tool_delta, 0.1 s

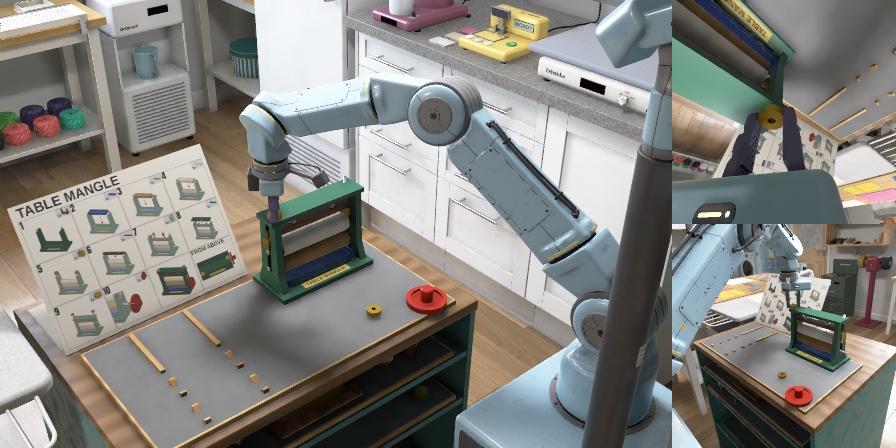R -129 800 1339, -1 100 0, 1 0 -100, 26. Base. Camera 1005, -1 52 85, 100 2 0

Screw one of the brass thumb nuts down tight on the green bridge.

R494498501500500555474 B500500500
